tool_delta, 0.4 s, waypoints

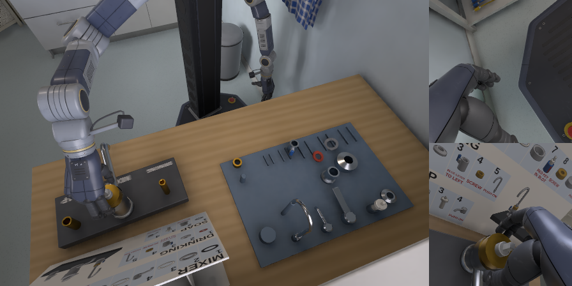R -253 563 185, -1 100 2, 11 2 -99, 60, tips 15 9 125, 24 84 126, 6 84 126, -10 40 65, -22 39 59. L 246 1070 956, -28 87 40, -51 -49 71, 96, tips 15 12 123, 21 -106 124, 4 -106 125, -13 -107 122, -28 -104 102. Base. Camera 1505, 0 86 50, 100 0 0

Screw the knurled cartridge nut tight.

R499501499499500413499t500501500i500500499m500500500r500500501l501500500 L500500500 B500500500
